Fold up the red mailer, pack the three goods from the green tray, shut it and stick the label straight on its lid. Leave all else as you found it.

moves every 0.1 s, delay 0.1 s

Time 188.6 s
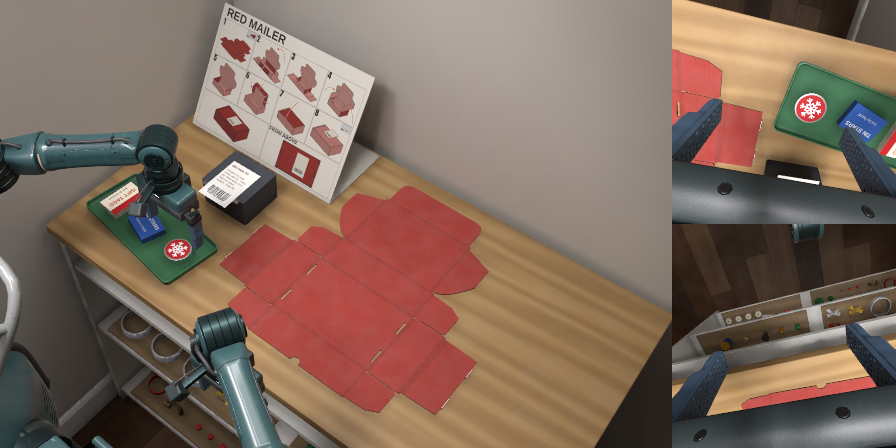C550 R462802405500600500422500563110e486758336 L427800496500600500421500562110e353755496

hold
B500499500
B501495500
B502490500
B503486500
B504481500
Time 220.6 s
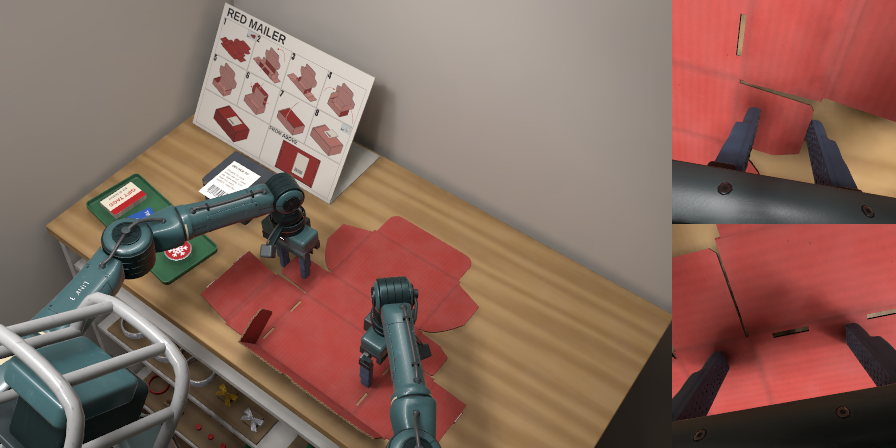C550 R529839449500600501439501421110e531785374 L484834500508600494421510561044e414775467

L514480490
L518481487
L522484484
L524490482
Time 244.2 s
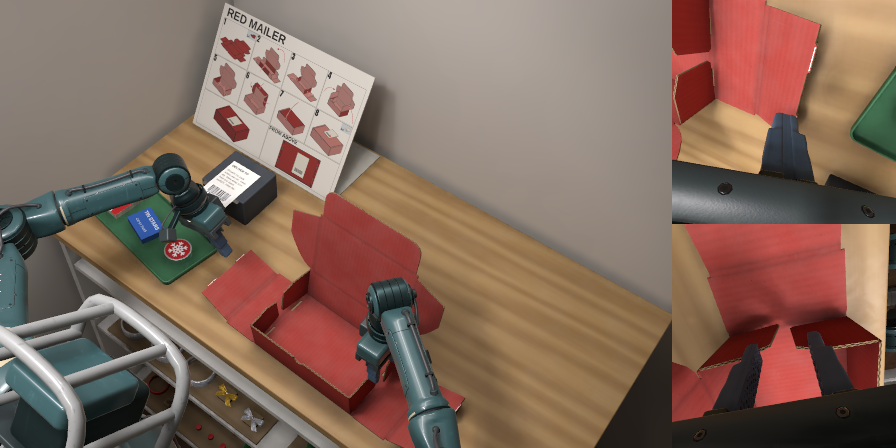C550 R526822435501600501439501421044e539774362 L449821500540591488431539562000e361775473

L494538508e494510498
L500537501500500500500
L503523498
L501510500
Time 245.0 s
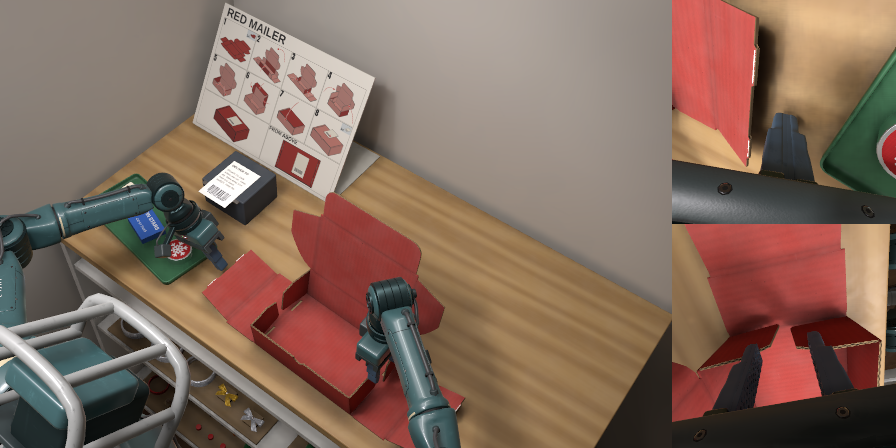C550 R526822435500600501439501421039e539774362 L447837502544589486433542561002e358781472

R501511500 L517493494493504490518
L520485490491504489500
L519479487491503490522
L520479484493503490500
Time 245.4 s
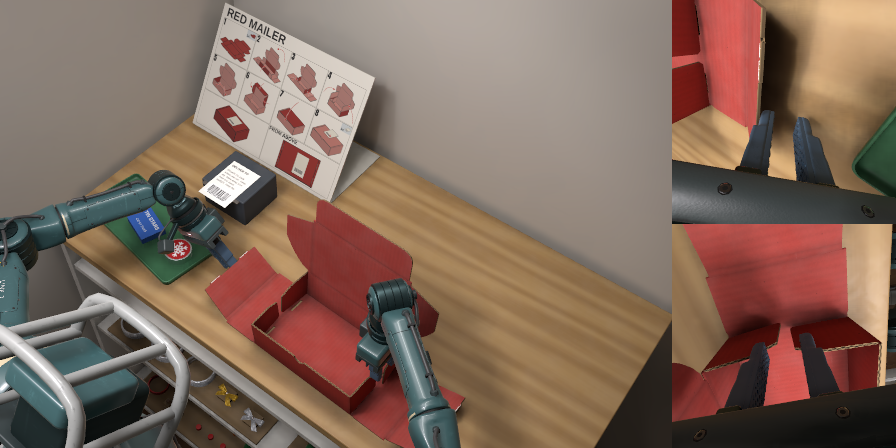C550 R526823435500600501439501421030e539775362 L454830499555579474444558558028e360783472

L521484483493503488518
L522493483493503487500
L522503483493503488517
L524510481494503490500
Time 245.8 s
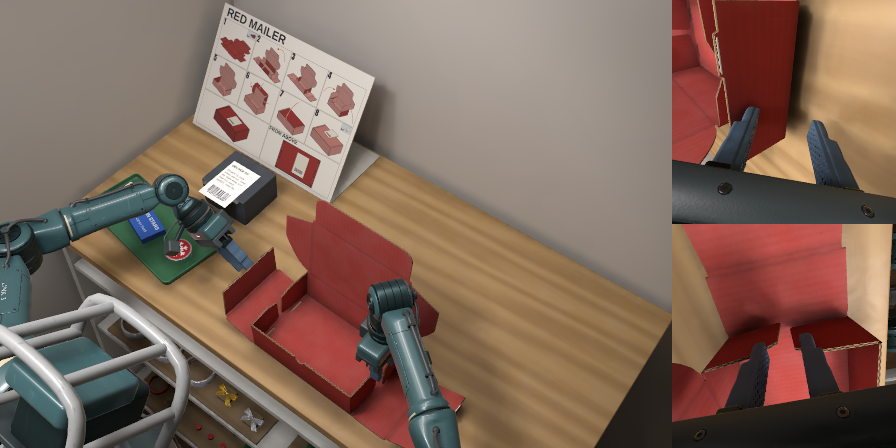C550 R526823435500600501439501421030e539775362 L461826492566567465456571555051e361785472

L526510479496502492507e509510500
L526495480499501495500
L525479481503500497500
L525478481507498502500
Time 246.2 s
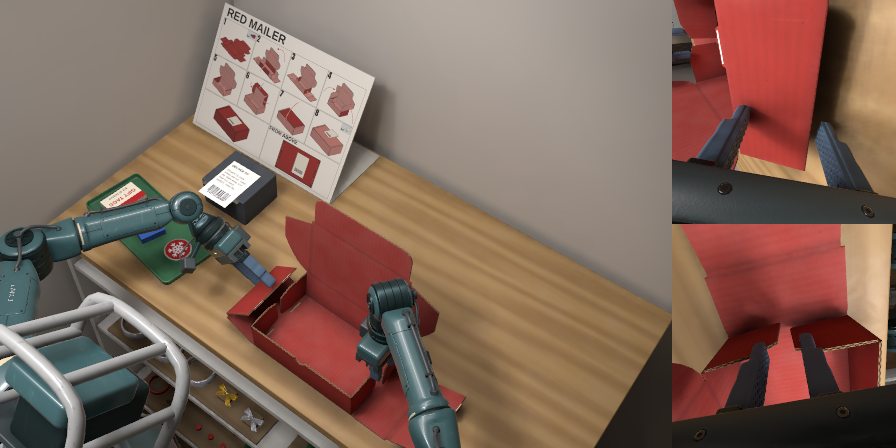C550 R526823435500600501439501421030e539774362 L472826484571558461465578553063e365789473

L525486480509497507493
L523494483512496509500
L519501487514495510490e519478504
L512505492515494509500e516476503
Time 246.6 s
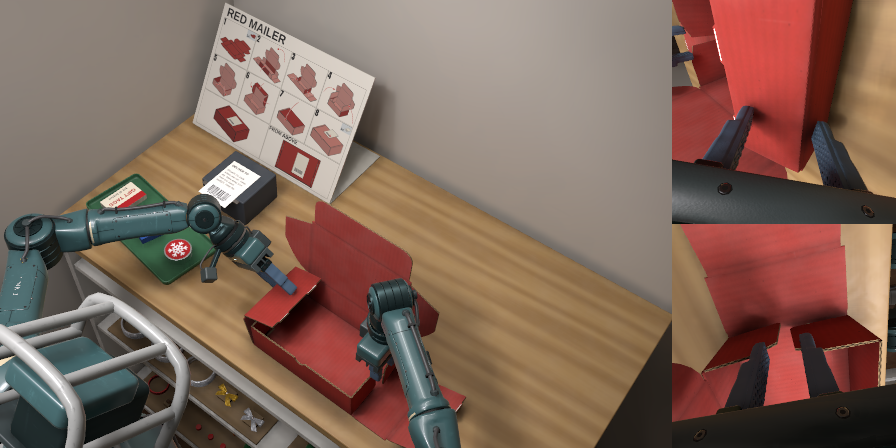C550 R526823435500600501439501421030e539774362 L482820476567570474455565562053e370782474

L506507497515494508500
L502509500515494508500
L502510500515494508496
L502512500516493508500
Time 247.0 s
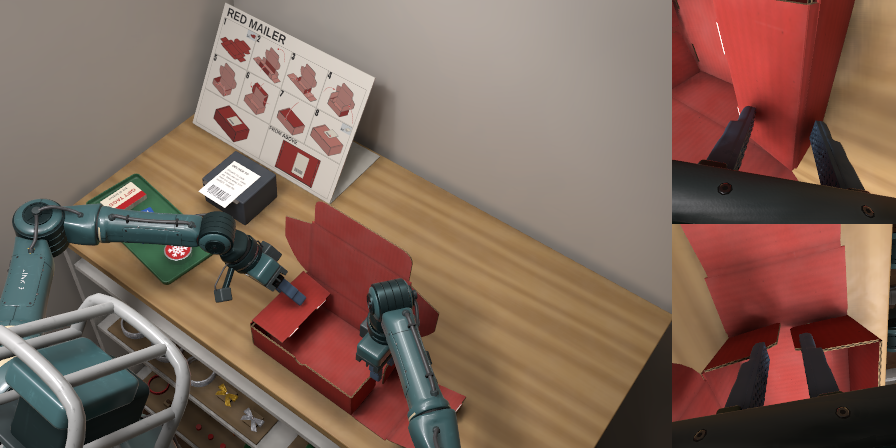C550 R526823435500600501439501421030e539775362 L484824474557582501441541570048e377772475

L501512500514493508500
L501507501509496505500
hold
hold
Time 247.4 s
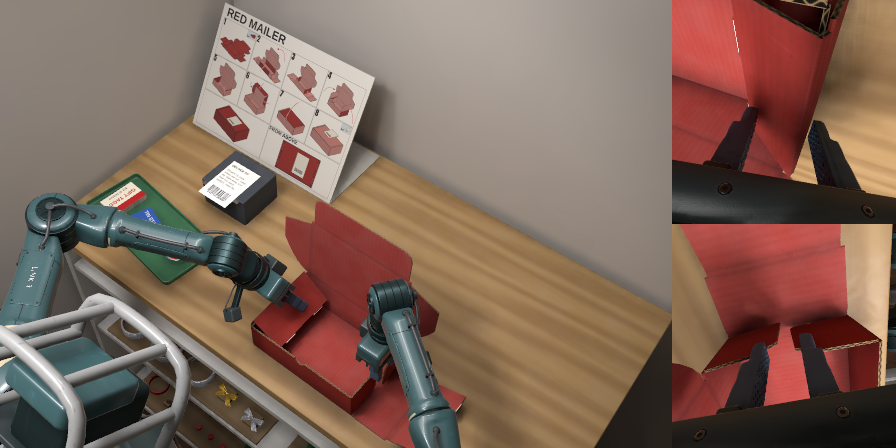C550 R526823435500600501439501421030e539775362 L484827474551585516434526571048e382769475

hold
L500506501506496503497
L500510501513492506496
L501512501515491507500
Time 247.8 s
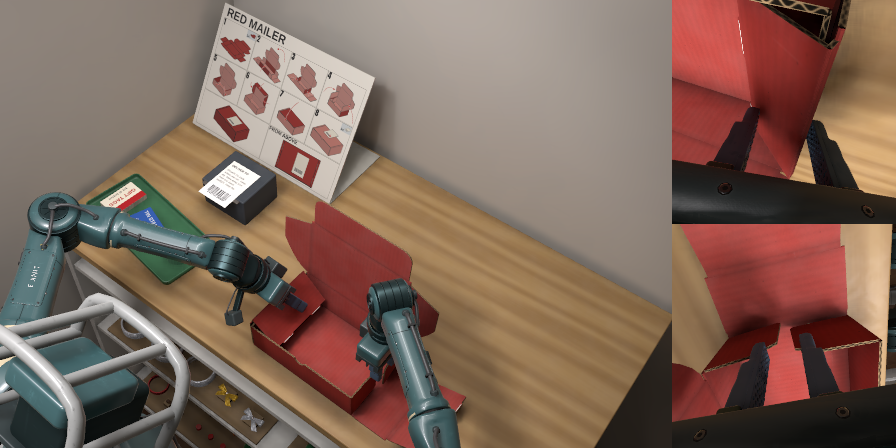C550 R526823435500600501439501421030e539775362 L484828474546585526430517569044e386768475

L500512501514491507491
L499512502511493506500
L499510502507495504490e516499497
L498508502504497503492e509497498
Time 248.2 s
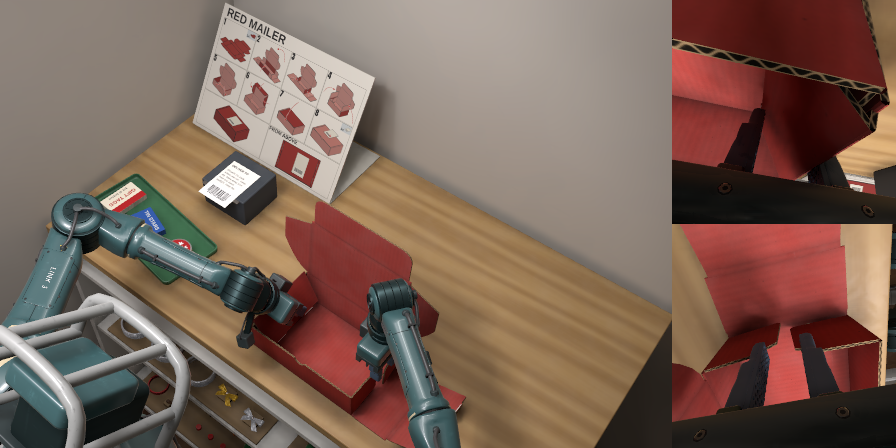C550 R526823435500600501439501421030e539775362 L483832476535582546422499562030e394768474

L498506502501499502490
L496505503500499502490
L494504504500499502490
L495502504501500502490
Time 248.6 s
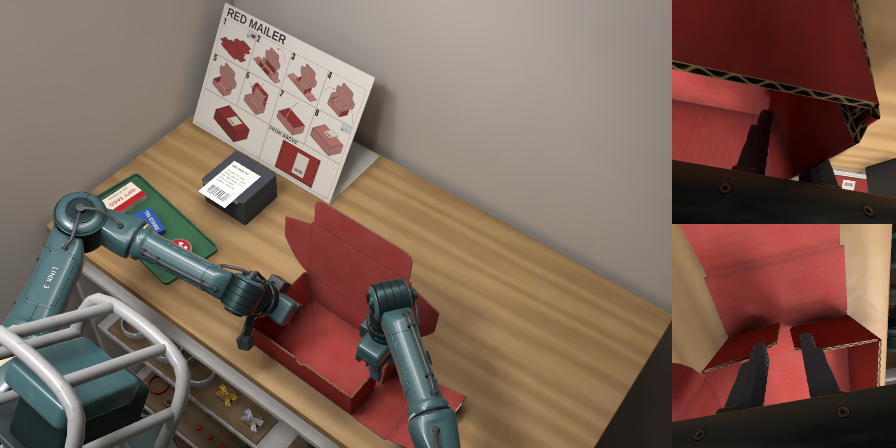C550 R526823435500600501439501421031e539775362 L482832476534582547421498561022e394767474

L495501504501501502490
L497500504501501502491
L497500504501500502492
L498500503501500502493
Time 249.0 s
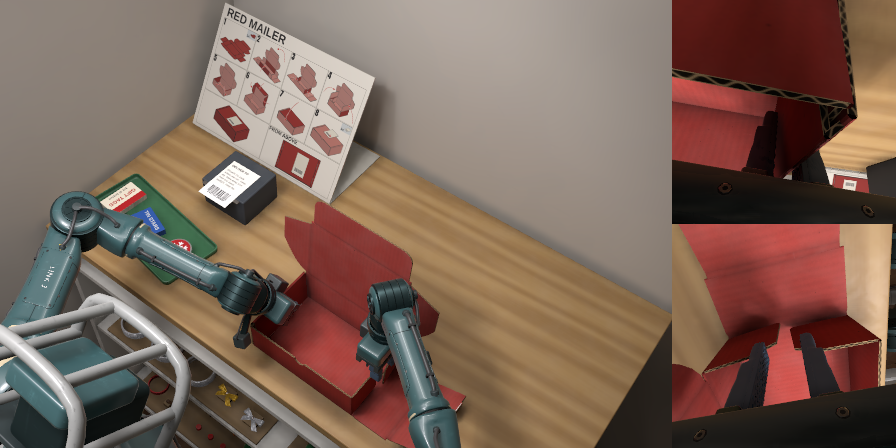C550 R526823435500600501439501421031e539775362 L481832477535582546422498563012e392767474

L498501503501500502494
L499501502501500502494
L499501502501500502495
L499501502501500502495
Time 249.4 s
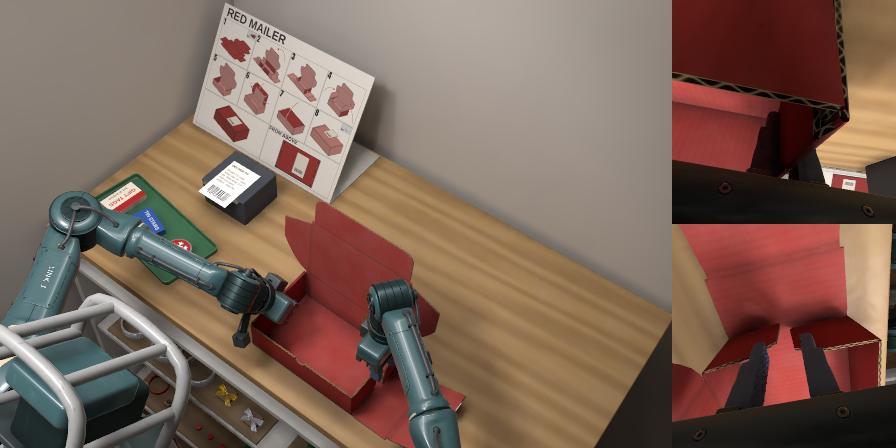C550 R526823435500600501439501421030e539775362 L481832477535582546422498563009e392767474

L499502502501500502507
L499505501
L500510501
L500513501
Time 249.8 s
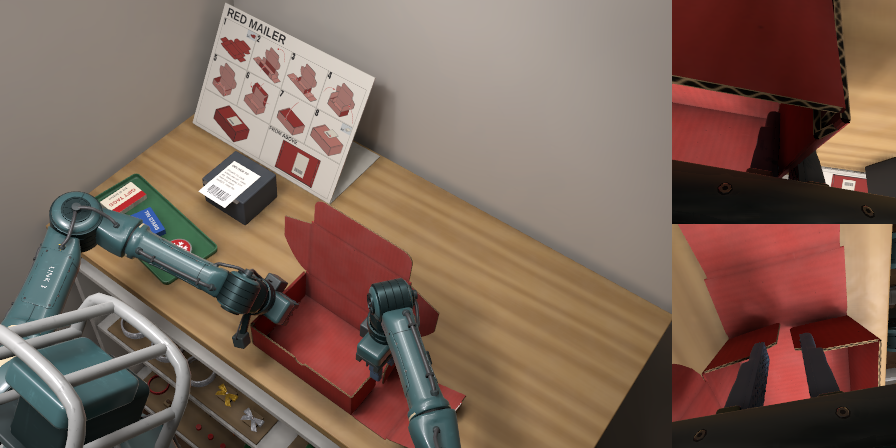C550 R526823435500600501439501421030e539775362 L480833477535581546422498563010e392768474

L500516501
L500521500501500502507
R501509500 L500523500
L499522500501499505500
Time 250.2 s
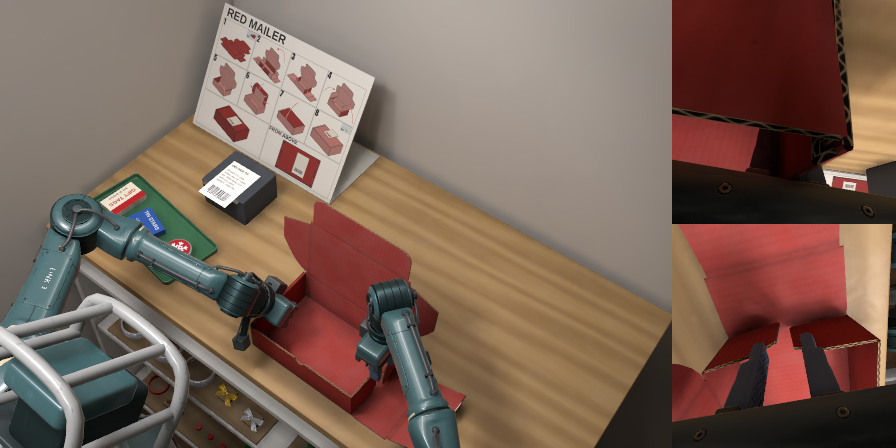C550 R526823435500600501439501421031e539775362 L481835477535581547422498563010e392769474

L499520501503500506510
L499519501504501506503
L499517502505500505500
L500517502
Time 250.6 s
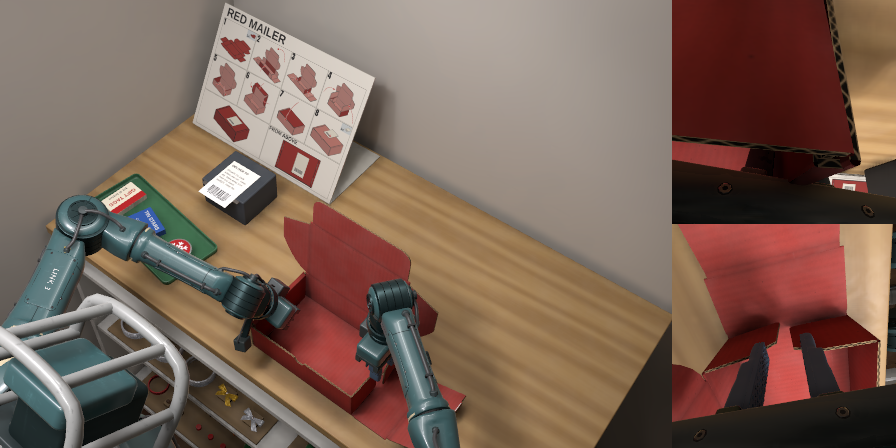C550 R526823435500600501439501421031e539775362 L480836477530582548423491563015e395769474

L500518501
hold
hold
L500520502
L500521502
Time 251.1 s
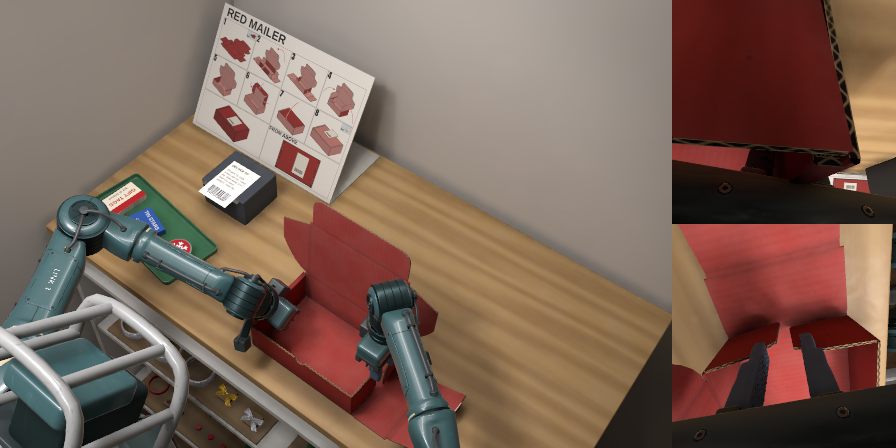C550 R526823435500600501439501421030e539775362 L480836477530583548424491564014e395769474

L500521502504498501500
hold
hold
R502505500499501500497 L500518501503498500511
